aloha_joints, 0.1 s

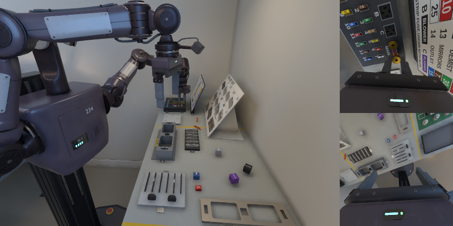R joints 166 -13 -139 70 -21 91 -159, 437 80 355, 0 0 -100, 0 -100 0, 110. L joints 3 119 -36 67 -72 39 153, 272 725 76, 0 0 -100, 100 -1 0, 24. Torso joints 623. Base. Camera 629 -380 536, -34 84 -43, 93 37 -2
[0.047, 2.082, -0.621, 1.163, -1.251, 0.688, 2.663, 0.22, 2.898, -0.226, -2.425, 1.225, -0.374, 1.586, -2.770, 1.00, 0.623, 0.000, 0.000, 0.000]

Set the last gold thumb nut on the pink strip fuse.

[0.049, 2.071, -0.622, 1.165, -1.245, 0.678, 2.668, 0.00, 2.897, -0.227, -2.425, 1.224, -0.374, 1.586, -2.770, 1.00, 0.623, 0.000, 0.000, 0.000]
